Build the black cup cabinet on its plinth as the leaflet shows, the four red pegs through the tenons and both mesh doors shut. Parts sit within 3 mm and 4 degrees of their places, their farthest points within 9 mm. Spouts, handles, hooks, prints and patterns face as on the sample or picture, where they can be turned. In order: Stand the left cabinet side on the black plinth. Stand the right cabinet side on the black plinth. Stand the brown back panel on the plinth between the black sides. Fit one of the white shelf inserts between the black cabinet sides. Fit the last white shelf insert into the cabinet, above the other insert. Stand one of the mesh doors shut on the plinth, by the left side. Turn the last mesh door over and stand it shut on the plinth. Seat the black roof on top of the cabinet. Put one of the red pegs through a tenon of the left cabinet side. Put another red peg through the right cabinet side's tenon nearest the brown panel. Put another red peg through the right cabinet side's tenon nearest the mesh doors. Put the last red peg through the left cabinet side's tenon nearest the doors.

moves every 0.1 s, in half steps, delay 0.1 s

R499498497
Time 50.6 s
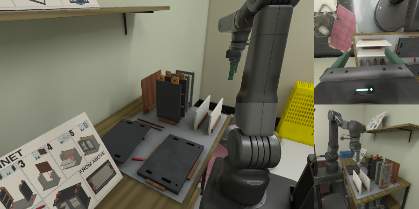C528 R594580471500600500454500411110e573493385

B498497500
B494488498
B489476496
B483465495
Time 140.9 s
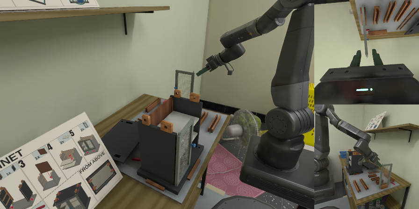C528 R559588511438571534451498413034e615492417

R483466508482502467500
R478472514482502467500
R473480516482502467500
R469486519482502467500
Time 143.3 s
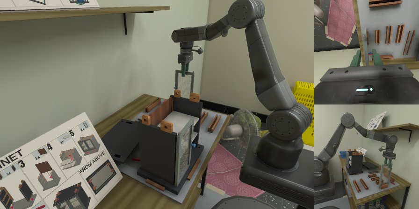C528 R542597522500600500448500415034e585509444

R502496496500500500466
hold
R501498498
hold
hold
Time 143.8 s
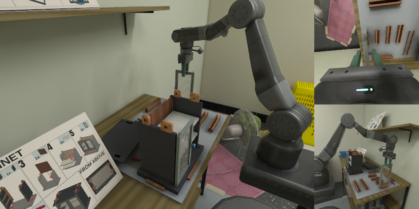C528 R542596522500600500448500415014e585509444

hold
hold
hold
R501474498
R501446498
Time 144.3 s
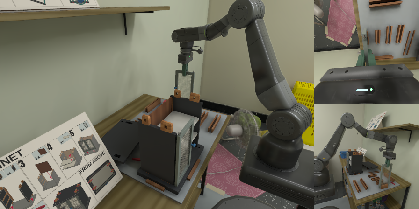C528 R542595522500600500448500415009e585509444

R502428496
R502428492500498500500
R508446473499484497500
R515468448499472497500
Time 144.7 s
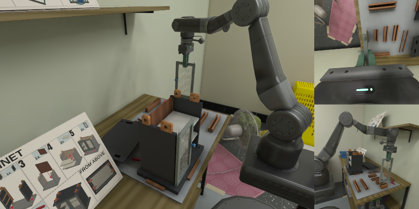C528 R543581520501600500452500412009e587506440

R520484423498466499500
R525494408496464498500
R527502400497464497500
R527506398499464497500
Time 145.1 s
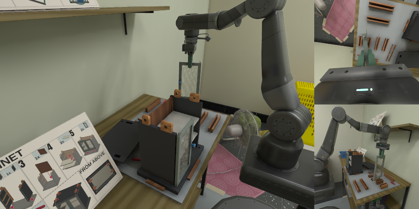C528 R548579501502600498478499403009e595498426

R527506398499464497500
R528506396497464497500
R528508396497464497500
R530508397496464498500
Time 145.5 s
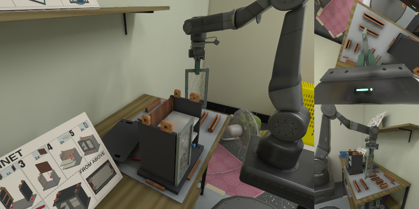C528 R553581481505600499502499400009e603493415

R530508397496464498500
R528506396497464497500
R527506398497464497500
R527508398496464498500
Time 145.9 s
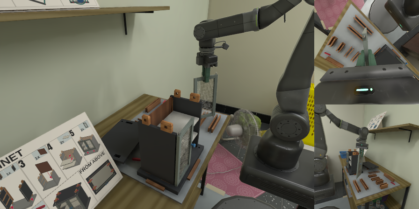C528 R560583455508600499533496406009e620490399

R524508396496464498500
R517508396496464498500
R507508395496466500500
R493506396497468503500
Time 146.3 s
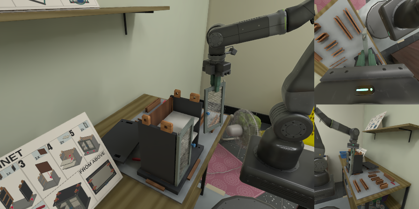C528 R564586432508600499558495419009e634491394

R476504399498468504500
R459502402498470504500
R447500405497470505500
R441500413496470509500
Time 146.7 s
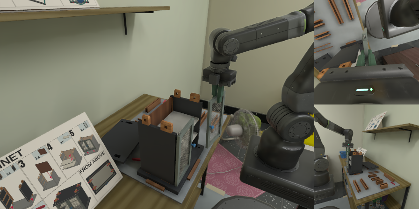C528 R556586410505600501576496435009e637491398

R438504438496474509500
R438510467498478508500
R445514494500488504500
R459514512499496502500
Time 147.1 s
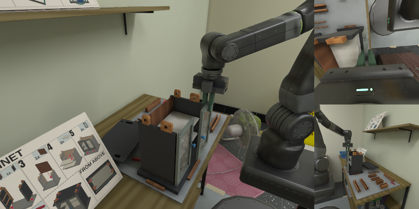C528 R545588401501600500585500448009e630490398

R478508514
hold
hold
R500498500
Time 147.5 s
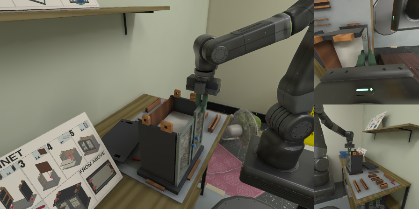C528 R541590404500600500586500448009e624490397

hold
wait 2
R499500502
hold
hold
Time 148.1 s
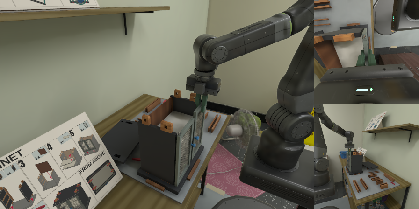C528 R541590404500600500586500448009e623490397

hold
R499506502
R498514504
R498518504
R502516501
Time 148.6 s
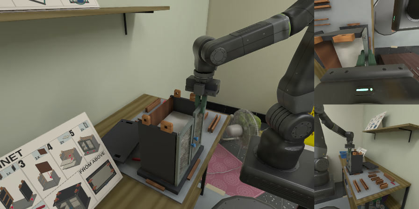C528 R540591404500600500586500448009e622490397

R502516501
R500514500
R500508500
hold
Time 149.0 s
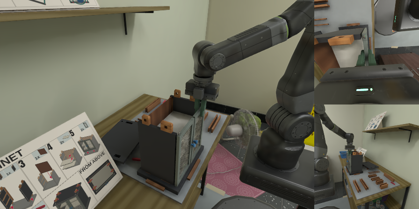C528 R540595404500600500586500448009e620490397

hold
R502502501500500500515
hold
hold
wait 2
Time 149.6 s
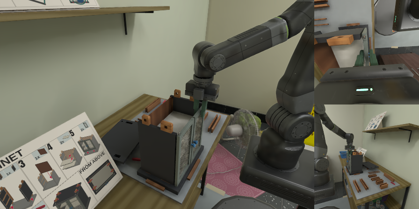C528 R541596404500600500586500448024e620490397

hold
R500488500
R500468500
R500450500
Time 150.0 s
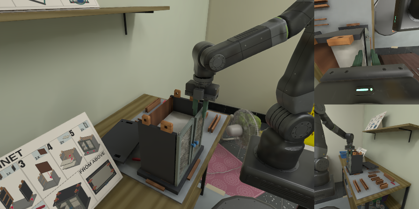C528 R540594404500600500586500448024e622490397

R502440501
R493444506494504499540
R477460516485512495540
R460476525477520494540
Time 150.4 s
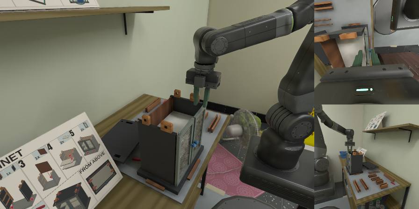C528 R539582405500600496584498446024e623490397

R445484534473522492540
R438490539471522491539
R433494544471522491500
R436500548473522492500
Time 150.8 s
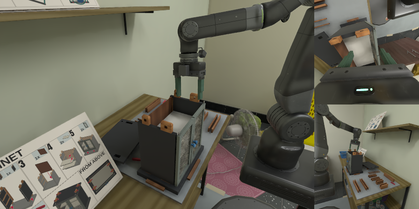C528 R527578412505597475574480435092e605492400

R440508549473522492500
R445516547473522492500
R450524547473522492500
R457530546473522492500
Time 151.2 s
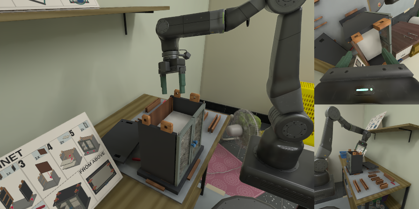C528 R515580422505590457562463431092e590496407

R459536545473522492500
R461538546471522491500
R463540547471522491500
R464544545473524492500
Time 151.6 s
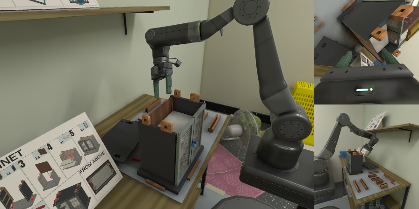C528 R504589434502576435545442432092e571507424

R465548543473524492500
R467552542473522492500
R469554543474522490500
R469554543472522489500
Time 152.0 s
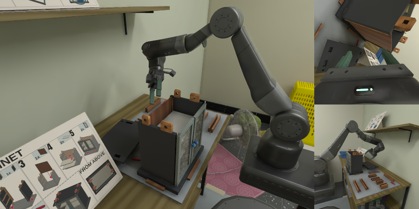C528 R496601444494561421528425440092e561520438

R469554543471522491500
R466554544473522492500
R467554542473522492500
R467554542473524492500
